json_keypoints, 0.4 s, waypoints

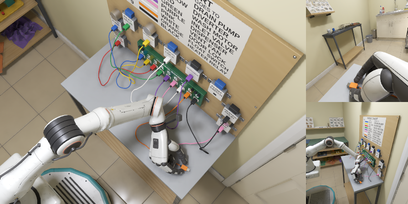R 626 -352 21, 22 -68 -70, -95 -31 1, 7, tips 21 47 176, 22 88 178, 9 63 104, -14 57 92, -30 56 83. Base. Camera 362 -459 1368, 27 27 -92, 69 -72 -1
{"arm": {"points": [600.1, -270.7, 105.3, 638.8, -347.7, 20.8, 613.0, -356.1, 20.9], "thumb": [20.8, 46.7, 176.5], "index": [21.7, 87.8, 178.3], "middle": [8.8, 62.5, 103.8], "ring": [-13.6, 57.3, 91.7], "little": [-30.2, 55.6, 83.0]}, "base": [0.0, 0.0, 0.000]}

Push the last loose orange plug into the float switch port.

{"arm": {"points": [600.2, -270.9, 105.3, 637.0, -348.5, 20.8, 614.9, -355.7, 20.9], "thumb": [20.7, 49.1, 176.4], "index": [21.9, 83.5, 178.2], "middle": [8.8, 61.6, 104.8], "ring": [-13.6, 57.3, 93.7], "little": [-30.0, 55.6, 83.5]}, "base": [0.1, 0.0, 0.000]}
